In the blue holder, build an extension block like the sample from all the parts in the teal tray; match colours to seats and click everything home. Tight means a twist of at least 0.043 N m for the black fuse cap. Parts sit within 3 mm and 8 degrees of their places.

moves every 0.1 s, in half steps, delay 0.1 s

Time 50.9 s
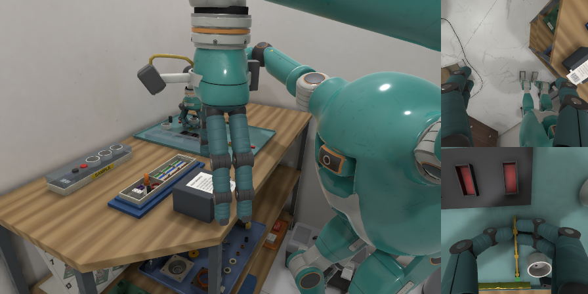C525 R475612540500600500412500547001t500490630i512508631m488508631e547533542 L500544324500600500479500598126t500575645i512426647m488426647e566506298

Rt500500499i500498499m500499499
Rt500502498i500498498m500498498
Rt500504497i500496498m500496498
Rm500497499
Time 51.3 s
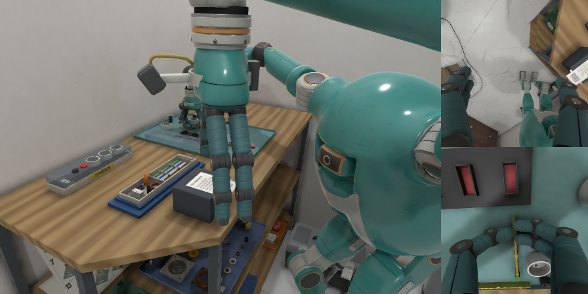C525 R475612540500600500412500547000t500490629i512507631m488507630e547533542 L500544324500600500479500598126t500575645i512426647m488426647e566506298

Ri500497499
R500500500
R500486500
R500466500
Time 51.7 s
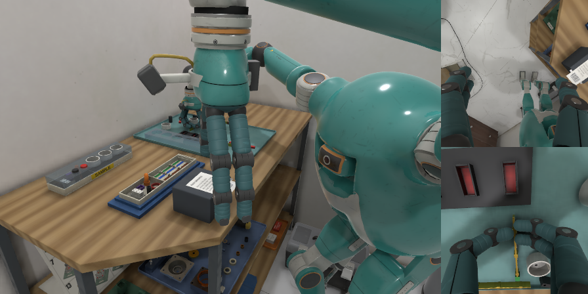C525 R475611540500600500412500547000t500490630i512507631m488507631e547533542 L500544324500600500479500598126t500575645i512426647m488426647e566506298

R498442499
R498430495500498500500
R497442467500484500500t500505497i500496498m500496498
R493464438500464500500
